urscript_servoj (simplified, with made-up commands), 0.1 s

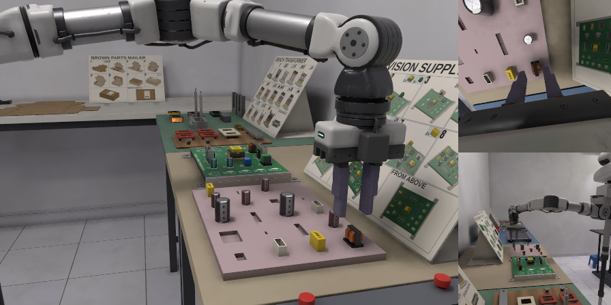R joints -26 100 103 75 78 80 -150, 841 -115 67, 0 1 -100, 98 21 0, 30. Torso joints 613. Base. Camera 659 -623 279, 1 97 -25, 100 -1 0
servoj([-0.4469, 1.7376, 1.7982, 1.3177, 1.3544, 1.4039, -2.6116])
rq_move(185)
set_torso([0.613])
set_base([0.000, 0.000, 0.0000])

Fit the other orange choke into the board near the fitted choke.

servoj([-0.4339, 1.7185, 1.8119, 1.3107, 1.3692, 1.3841, -2.6179])
set_base([0.000, 0.000, 0.0001])
